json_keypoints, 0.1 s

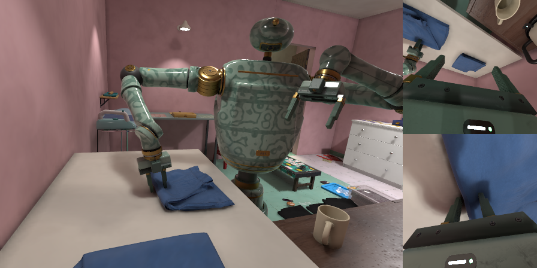R 247 -419 857, -6 16 -99, -32 93 17, 39. L 382 21 1152, 27 -42 -86, 85 53 1, 110. Base. Camera 956 -344 1227, -97 10 -22, 8 99 7
{"right": {"points": [254.8, -438.2, 975.5, 256.7, -446.3, 852.2, 237.8, -391.4, 862.4]}, "left": {"points": [349.4, 72.2, 1255.4, 437.1, 56.0, 1152.1, 327.3, -13.5, 1151.4]}, "base": [0.0, 0.0, 0.000]}

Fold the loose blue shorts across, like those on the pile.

{"right": {"points": [252.8, -436.1, 973.3, 254.5, -442.3, 850.5, 237.5, -392.7, 859.3]}, "left": {"points": [349.6, 71.7, 1255.5, 437.3, 55.6, 1152.3, 327.4, -13.9, 1151.6]}, "base": [0.0, -0.1, 0.000]}
